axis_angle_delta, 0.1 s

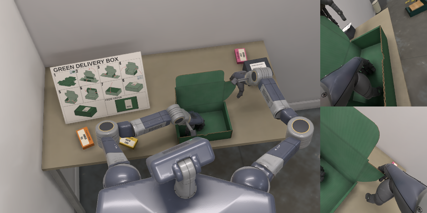R 658 -224 954, -14 12 -98, 93 35 -9, 52, tips 16 13 124, 21 80 126, 4 80 125, -12 80 121, -28 83 109. L 514 -35 820, -6 8 -99, -59 80 11, 51, tips 15 -13 124, 21 -78 125, 4 -80 125, -13 -81 122, -27 -83 109. Base. Camera -439 0 2539, 53 6 -84, 4 -100 -5

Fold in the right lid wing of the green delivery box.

right position: -2.2 -1.8 -0.4; rotation: 0.18 -0.96 -0.24 2.1; gripper: 5.2; thumb: 0.1 0.1 0.0; index: 0.0 0.0 -0.1; middle: 0.0 0.0 0.0; ring: 0.0 0.0 0.0; little: 0.0 0.0 0.0
left position: -0.2 0.2 -1.1; rotation: 0.85 0.52 0.02 1.9; gripper: 5.9; thumb: 0.0 0.0 0.0; index: 0.1 -1.1 0.1; middle: -0.1 -0.5 0.2; ring: 0.0 0.0 0.0; little: 0.0 0.0 0.0
base: 0.0 0.0 0.0
